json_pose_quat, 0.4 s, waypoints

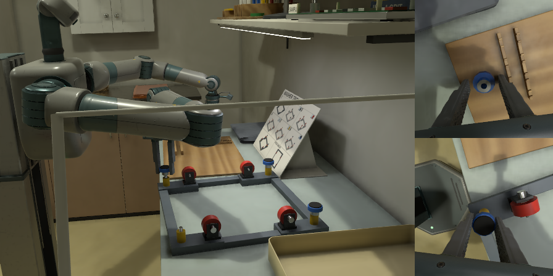R 382 -11 82, 1 -1 -100, 92 -39 1, 40. L 621 546 32, 0 0 -100, -13 -99 0, 54. Base. Camera 401 -1333 594, 10 95 -29, 99 -11 -3
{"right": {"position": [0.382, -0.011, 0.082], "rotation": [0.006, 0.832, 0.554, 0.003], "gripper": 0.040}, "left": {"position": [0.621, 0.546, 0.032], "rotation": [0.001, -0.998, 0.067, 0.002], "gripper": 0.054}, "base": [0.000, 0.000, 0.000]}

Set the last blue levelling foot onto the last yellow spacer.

{"right": {"position": [0.382, -0.011, 0.073], "rotation": [0.006, 0.970, 0.242, 0.003], "gripper": 0.001}, "left": {"position": [0.622, 0.545, 0.024], "rotation": [-0.003, -0.998, 0.067, 0.000], "gripper": 0.020}}
